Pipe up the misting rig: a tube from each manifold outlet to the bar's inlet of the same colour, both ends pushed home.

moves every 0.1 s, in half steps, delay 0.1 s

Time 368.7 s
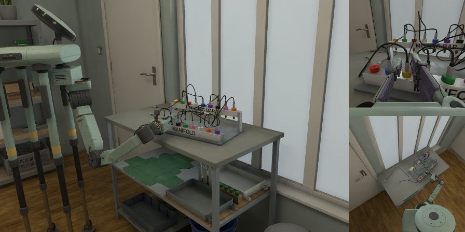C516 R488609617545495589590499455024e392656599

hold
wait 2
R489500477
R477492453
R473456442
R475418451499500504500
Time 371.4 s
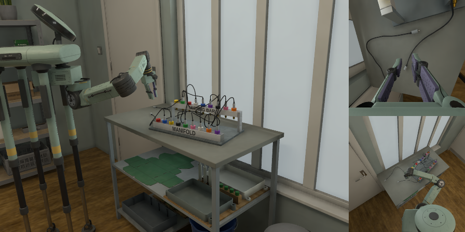C516 R461592689515598511421519441024e438556597

R474566582489536520500
R481568559495520511500
R490560531
R495542511
R500524502502500500500
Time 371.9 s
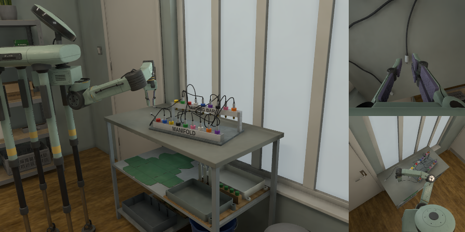C516 R455609708500600499406499465024e447556619

R502512499
hold
R500502500
hold
hold
hold
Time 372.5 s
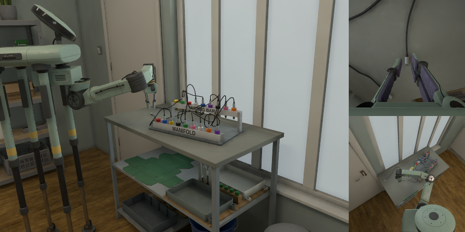C516 R455613708500600500406499465024e447558619

R498522500e504518499
R498544500500502498500
R500550500
R500542500
R500532500
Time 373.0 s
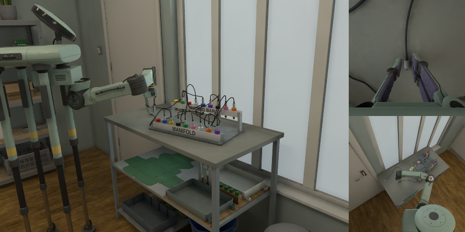C516 R455621708500600500406500466024e448562618

R500520500
R500510500
R500504500
hold
R500502500500500500476
hold
